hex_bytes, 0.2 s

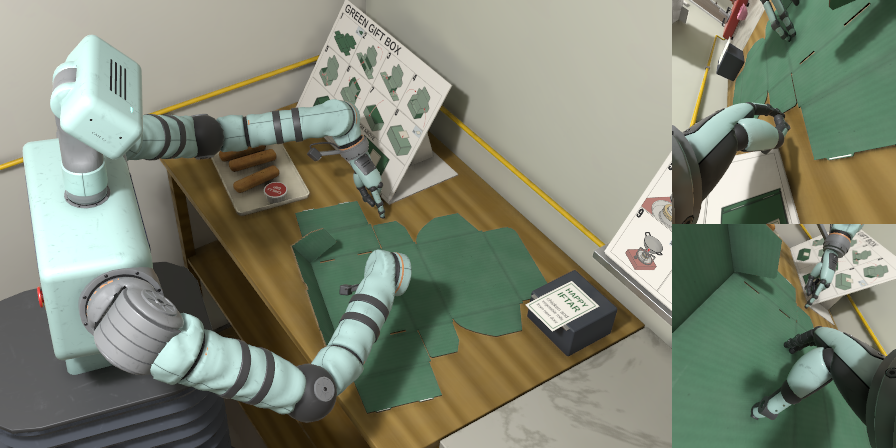R 70 1359 1229, 1 100 3, 7 -4 100, 81, tips 13 -11 102, 18 89 104, 4 90 105. L 52 1349 1505, 5 98 17, -68 -10 73, 0, tips 27 -66 79, 24 -92 102, 4 -34 54. Base. Camera 1372, -1 69 73, 100 2 0

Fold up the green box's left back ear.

80080080080080080018C7EC80C8018008008007F88127F6800800800800800800FFF800800800800800800800800800800800800
